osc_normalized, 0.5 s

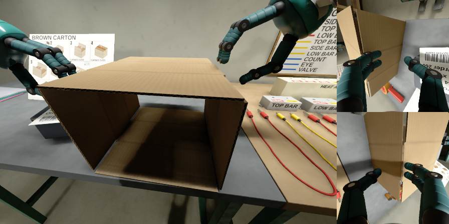R 468 -100 200, 0 62 -78, -1 78 62, 50, tips 0 -34 145, 12 33 147, -12 33 147. L 418 270 157, 1 -70 -71, -1 71 -70, 50, tips 0 34 146, 12 -33 147, -12 -33 147. Base. Head 7 32. Camera 197 10 249, 84 10 -53, 11 -99 0

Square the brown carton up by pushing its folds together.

[0.000, -0.434, 0.062, 0.156, 0.000, 0.009, 0.21, 0.000, 0.000, 0.000, 0.000, 0.000, 0.000, 0.000, 0.000, 0.000, 0.079, -0.217, -0.002, 0.001, 0.000, 0.013, 0.21, 0.000, 0.000, 0.000, 0.000, 0.000, 0.000, 0.000, 0.000, 0.000, 0.000, 0.000, 0.000, 0.000, 0.000]
